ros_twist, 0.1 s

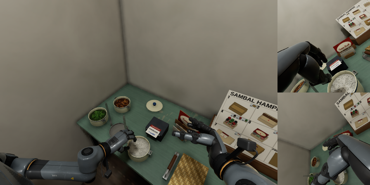R 472 -219 1248, 19 96 -19, 88 -26 -41, 96, tips 17 -13 122, 29 106 123, 6 107 125, -18 107 121. L 453 0 992, 52 -18 -84, -81 19 -55, 33, tips 17 -21 124, 26 -70 125, 6 -71 125, -15 -71 121. Base. Camera 173 -228 1627, 65 39 -65, 50 -87 -3

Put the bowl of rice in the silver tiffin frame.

right_twist: {linear: {x: 0.000, y: 0.000, z: 0.000}, angular: {x: 0.00, y: 0.00, z: 0.00}}
right_gripper: {position: 0.096}
right_thumb: {thumb_x: 0.000, thumb_y: 0.000, thumb_z: 0.000}
right_index: {index_x: 0.000, index_y: 0.000, index_z: 0.000}
right_middle: {middle_x: 0.000, middle_y: 0.000, middle_z: 0.000}
right_ring: {ring_x: 0.000, ring_y: 0.000, ring_z: 0.000}
left_twist: {linear: {x: -0.002, y: 0.005, z: -0.091}, angular: {x: 0.00, y: 0.00, z: 0.00}}
left_gripper: {position: 0.025}
left_thumb: {thumb_x: 0.000, thumb_y: -0.015, thumb_z: -0.010}
left_index: {index_x: -0.002, index_y: 0.034, index_z: -0.010}
left_middle: {middle_x: 0.000, middle_y: 0.004, middle_z: -0.010}
left_ring: {ring_x: 0.000, ring_y: 0.000, ring_z: 0.000}
cmd_vel: {linear: {x: 0.000, y: 0.000}, angular: {z: 0.00}}
